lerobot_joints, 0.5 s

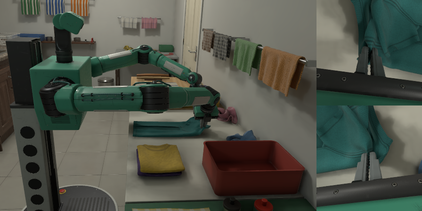R joints 99 23 -109 70 -58 60 -53, 728 -54 60, 4 43 -90, 100 0 5, 4. L joints 103 24 -116 72 -52 56 -55, 726 72 61, 5 -43 -90, -100 -1 -5, 6. Torso joints 504. Base. Camera 373 -1257 610, 9 93 -34, 100 -9 3
{"right_j1.pos": 99.4, "right_j2.pos": 22.7, "right_j3.pos": -109.1, "right_j4.pos": 70.3, "right_j5.pos": -57.9, "right_j6.pos": 59.5, "right_j7.pos": -52.8, "right_grip.pos": 4, "left_j1.pos": 103.3, "left_j2.pos": 23.5, "left_j3.pos": -115.9, "left_j4.pos": 72.1, "left_j5.pos": -52.4, "left_j6.pos": 56.2, "left_j7.pos": -55.1, "left_grip.pos": 5, "t1.pos": 504.4, "forward.pos": 0.0, "left.pos": 0.0, "turn_left.pos": 0.0}

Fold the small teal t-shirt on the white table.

{"right_j1.pos": 106.9, "right_j2.pos": 28.1, "right_j3.pos": -110.2, "right_j4.pos": 84.9, "right_j5.pos": -61.4, "right_j6.pos": 55.9, "right_j7.pos": -43.8, "right_grip.pos": 4, "left_j1.pos": 112.1, "left_j2.pos": 29.1, "left_j3.pos": -118.2, "left_j4.pos": 87.0, "left_j5.pos": -55.3, "left_j6.pos": 51.8, "left_j7.pos": -47.6, "left_grip.pos": 4, "t1.pos": 504.1, "forward.pos": 0.0, "left.pos": -0.1, "turn_left.pos": 0.0}
